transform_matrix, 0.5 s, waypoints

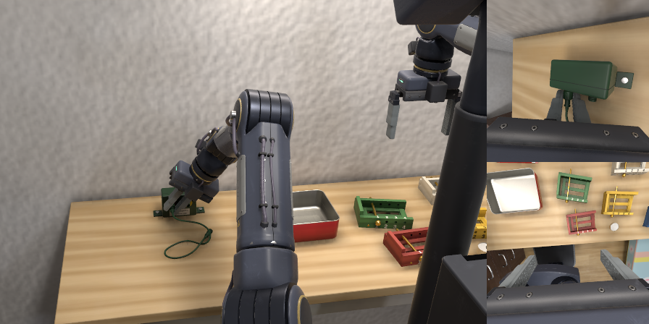R 404 -189 322, 0 0 -100, 0 -100 0, 110. L 627 293 42, 21 54 -82, 0 -83 -55, 15. Base. Camera -542 376 798, 86 -19 -47, -20 -98 3
right matrix: 1.000 -0.001 -0.002 0.404 -0.001 -1.000 -0.001 -0.189 -0.002 0.001 -1.000 0.322; gripper: 0.110
left matrix: 0.978 -0.003 0.210 0.627 -0.118 -0.834 0.538 0.293 0.173 -0.551 -0.816 0.042; gripper: 0.015
base: 0.000 0.000 0.000

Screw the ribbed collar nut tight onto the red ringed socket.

right matrix: 1.000 -0.001 -0.001 0.404 -0.001 -1.000 0.000 -0.189 -0.001 0.000 -1.000 0.322
left matrix: 0.976 -0.002 0.218 0.627 -0.185 -0.530 0.827 0.288 0.114 -0.848 -0.518 0.041; gripper: 0.011
